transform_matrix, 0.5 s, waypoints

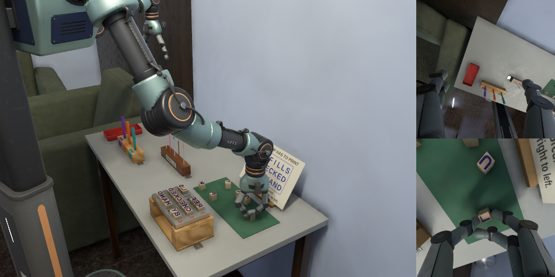R 348 -487 33, 0 0 -100, 73 -68 0, 5, tips 0 -19 145, 12 18 147, -12 -12 128. L 656 237 375, 0 0 -100, 0 -100 0, 126, tips 0 75 145, 12 -74 147, -12 -74 147. Base. Camera -433 -934 733, 70 56 -44, 62 -78 -1
right matrix: 0.684 0.730 0.000 0.348 0.730 -0.684 0.004 -0.487 0.003 -0.003 -1.000 0.033; gripper: 0.005; thumb: 0.000 -0.019 0.145; index: 0.012 0.018 0.147; middle: -0.012 -0.012 0.128
left matrix: 1.000 0.000 -0.002 0.656 0.000 -1.000 0.002 0.237 -0.002 -0.002 -1.000 0.375; gripper: 0.126; thumb: 0.000 0.075 0.145; index: 0.012 -0.074 0.147; middle: -0.012 -0.074 0.147
base: 0.000 0.000 0.000

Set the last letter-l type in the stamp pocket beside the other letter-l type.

right gripper: 0.001; thumb: 0.000 -0.018 0.146; index: 0.012 0.007 0.143
left matrix: 1.000 0.000 -0.001 0.656 0.000 -1.000 0.002 0.237 -0.001 -0.002 -1.000 0.375
